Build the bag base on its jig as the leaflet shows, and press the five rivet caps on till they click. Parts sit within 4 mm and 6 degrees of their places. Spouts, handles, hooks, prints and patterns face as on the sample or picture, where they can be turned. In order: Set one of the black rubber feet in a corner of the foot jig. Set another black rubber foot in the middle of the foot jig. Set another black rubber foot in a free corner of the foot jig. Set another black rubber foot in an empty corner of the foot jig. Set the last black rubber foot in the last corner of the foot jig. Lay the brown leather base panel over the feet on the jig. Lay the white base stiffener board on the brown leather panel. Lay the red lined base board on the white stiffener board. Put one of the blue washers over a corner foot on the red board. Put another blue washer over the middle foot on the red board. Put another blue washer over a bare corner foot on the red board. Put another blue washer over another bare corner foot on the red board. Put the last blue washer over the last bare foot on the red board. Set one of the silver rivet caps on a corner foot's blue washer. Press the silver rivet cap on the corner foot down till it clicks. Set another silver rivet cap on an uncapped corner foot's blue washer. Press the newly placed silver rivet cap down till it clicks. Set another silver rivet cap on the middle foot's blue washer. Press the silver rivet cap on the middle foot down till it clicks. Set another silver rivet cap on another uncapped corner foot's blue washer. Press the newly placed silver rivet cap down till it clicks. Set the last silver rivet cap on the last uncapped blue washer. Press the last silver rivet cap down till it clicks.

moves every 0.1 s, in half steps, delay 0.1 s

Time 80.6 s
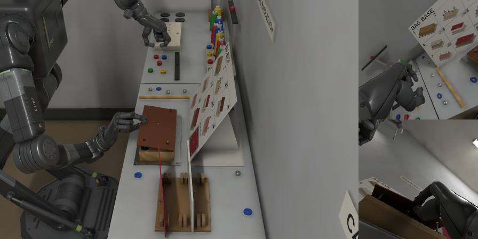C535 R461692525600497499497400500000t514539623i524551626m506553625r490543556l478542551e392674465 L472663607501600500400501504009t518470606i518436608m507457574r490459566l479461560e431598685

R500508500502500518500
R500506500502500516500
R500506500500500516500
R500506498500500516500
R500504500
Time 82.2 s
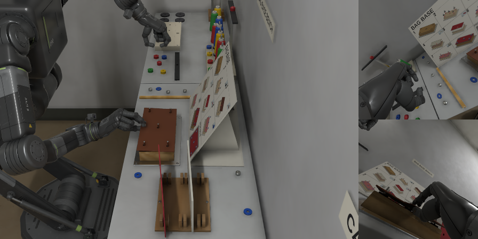C535 R459695525593536499536407499008t515533624i523555627m506558625r490542557l478541552e387667456 L472663607501600500400501504009t518470606i518436608m507457574r490459566l479461560e431598685

R480500500499500506500i500511499r500498506l501498506
R473496500500500508500t500498501i500503500l500499503
R481486496t501502500i500498500l500500503
R495476489t501503500r500500502l500500502
R515466466501500506500r500500502
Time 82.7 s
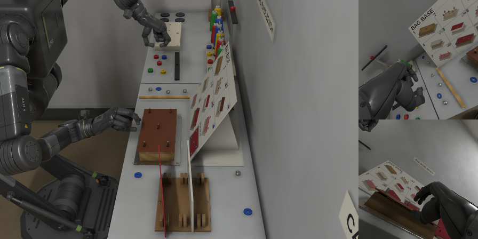C535 R454693524591541499541409499020t515528624i524564626m506563625r490540563l478540557e384666454 L472663607501600500400501504009t518470606i518436608m507457574r490459566l479461560e431598685

R530456440501498512500r500500502e501428449
R542450415499498525500r500500502l501500501e495392429
R548448401498498537500e484368428
R552444394498500548500
R552444394498500554500l500499501
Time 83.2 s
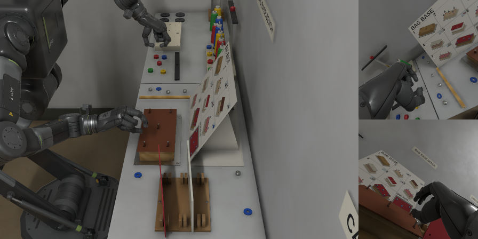C535 R463683506581559500559419500018t515530624i524563626m506563625r490540566l479540559e383646441 L472663607501600500400501504009t518470606i518436608m507457574r490459566l479461560e431598685

R545452408499500551500
R538460422500500545500
R534464431501500541500
R533466437500500537500
R532470440500500535500
